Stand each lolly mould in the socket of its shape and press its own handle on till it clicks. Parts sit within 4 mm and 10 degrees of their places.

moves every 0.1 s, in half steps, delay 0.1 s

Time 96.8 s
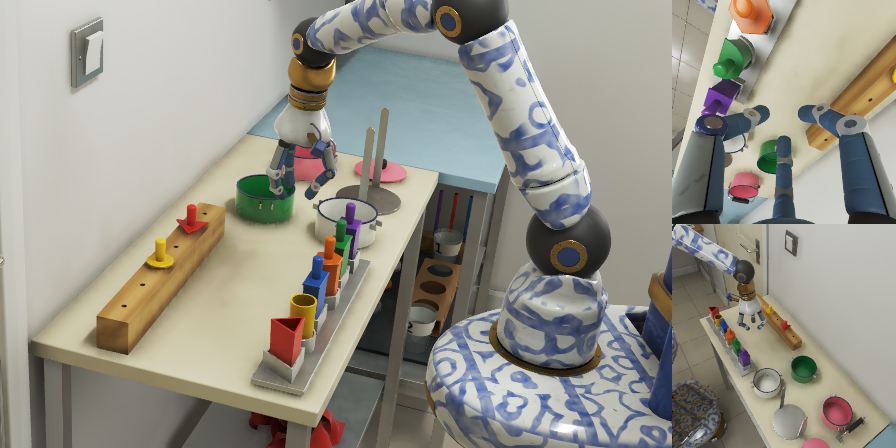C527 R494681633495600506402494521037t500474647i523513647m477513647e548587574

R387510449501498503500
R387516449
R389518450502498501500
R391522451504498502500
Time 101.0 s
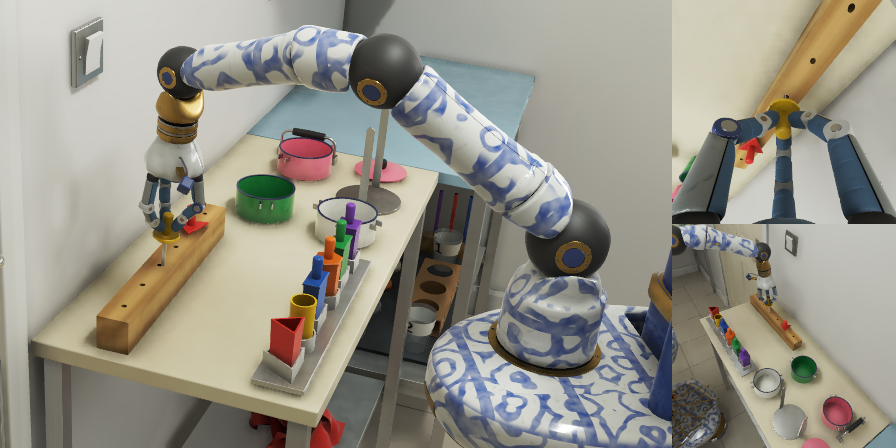C527 R456685610493599508402491519011t500486646i511507646m489506646e531600565

R606472440t500513493i483489490m516492491
R609476439t500514493i483489489m517492490
R609480437
R611484438
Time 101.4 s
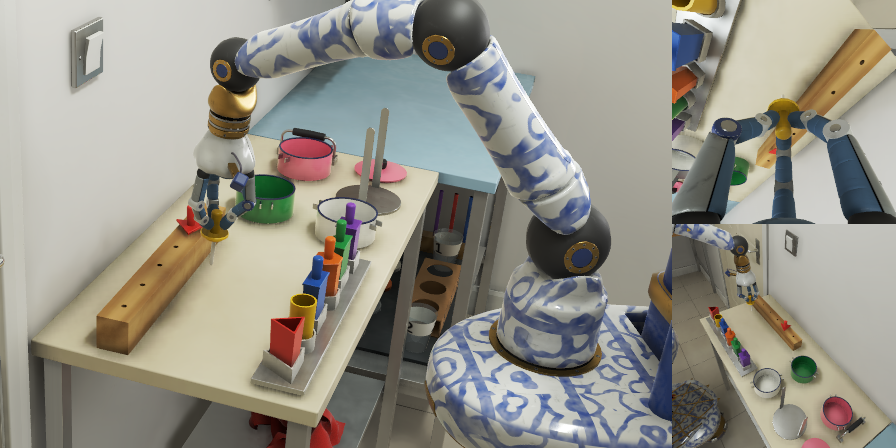C527 R478679598492599508402491518010t500486646i510507646m489506646e552583558

R611486438
R607490438
R592500447
R571508460
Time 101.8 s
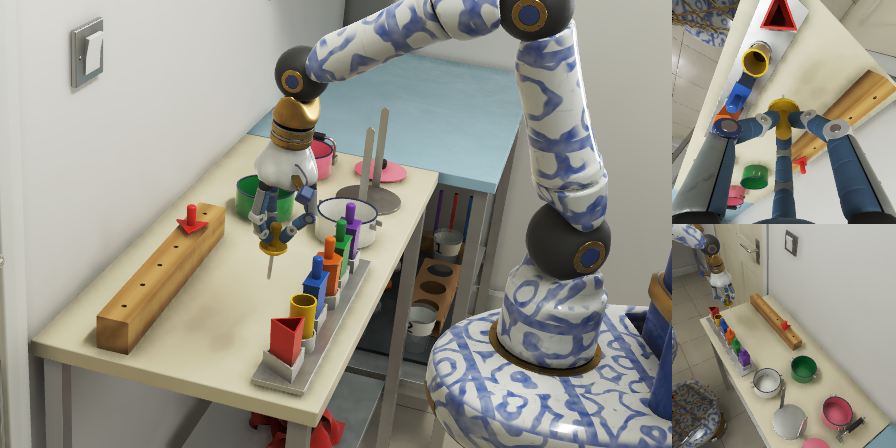C527 R500677585492599508402491518010t500486646i511507646m489506646e574574559

R541508477499498497500
hold
R501500498499500497500t499510495i488491492m511495494
Ri488491493
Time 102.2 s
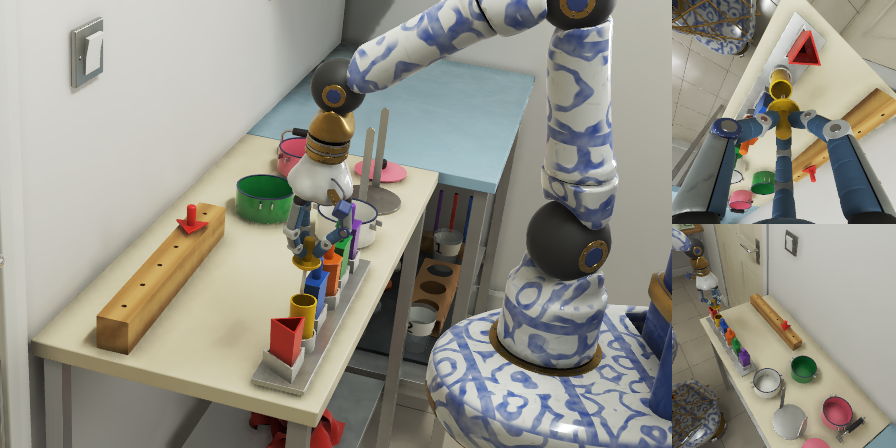C527 R507678581493599508402492517010t500486646i511507646m489506646e579573561

Rt499510495
R501502503499498497500t499510495
R500516504495492496500
R500532504491488491500
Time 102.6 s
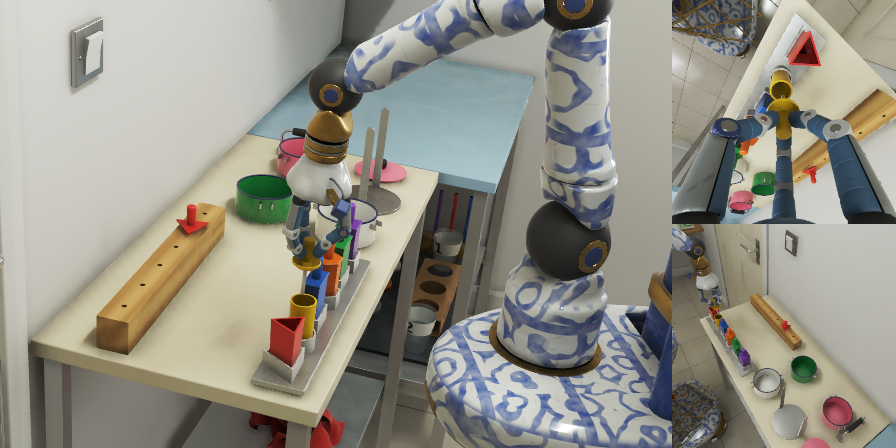C527 R507678581494600507402493516011t500486646i511507647m489506646e577574560

R501544503
R499548502
R502544501t499511494i486491491
R502538501t499512494i484490490m513494493
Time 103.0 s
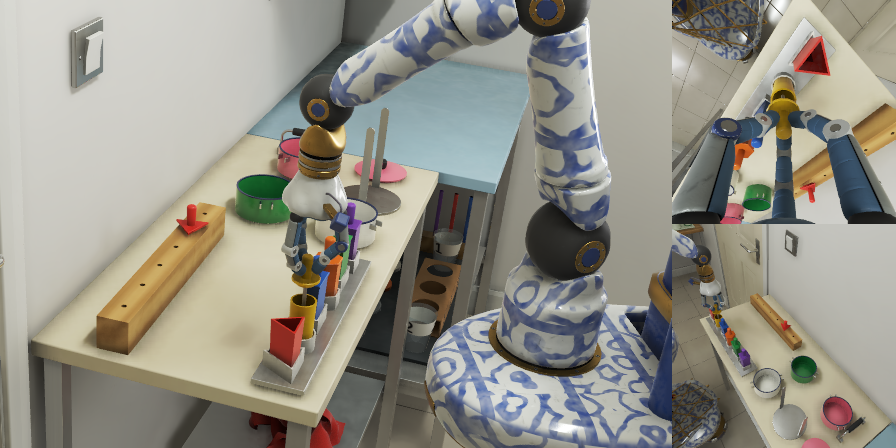C527 R507688581498600503401497512011t500486646i511507647m489506646e569576558

R500528500t499511494i486491491m511495494
R500522500t499510495i487491492m511495495
R500520500t499510495
R500518500t499510495
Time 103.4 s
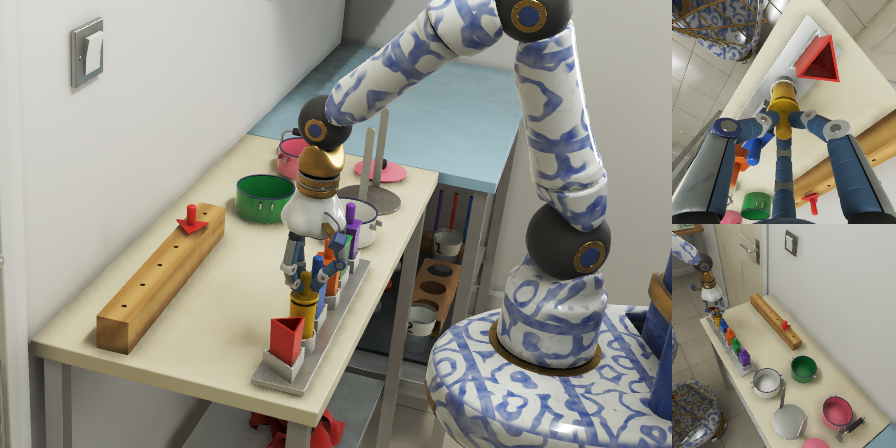C527 R508694581498600503401497512011t500486646i511508646m489507646e565577557

R500518500t499511495i487490492m512495494
R502520501t499512494i485489491m513494493
R502520501t500513494i484489490m515491491
Ri483489489m516490490
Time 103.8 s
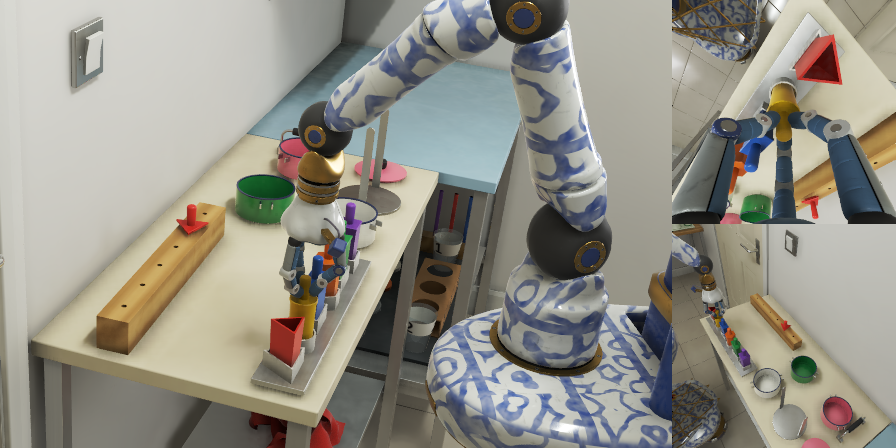C527 R508695581497600503401497512010t500487646i510508646m489507645e564577557

R500510500t500513494
R500502500
R499494502
R499486502
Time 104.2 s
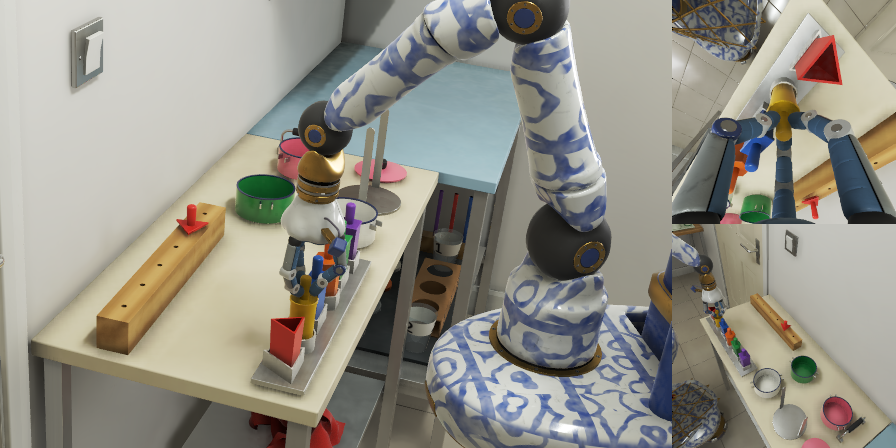C527 R508694581498600503401497512010t500486646i510508646m489506646e565577557

R500480500t500512494i486490492m514492492
R502480501t500510496i488492494m511494494
R500488500
Rt500510495i488491493
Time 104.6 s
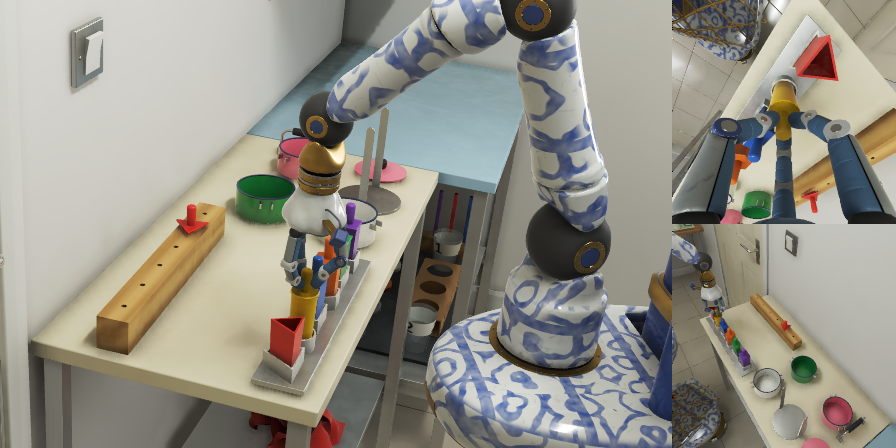C527 R508691581498600503401497512011t500486647i510508646m488507646e568576558

hold
hold
hold
R500516500t500505498i494495497m506497497
R502528501t500500501i499500500m501500500
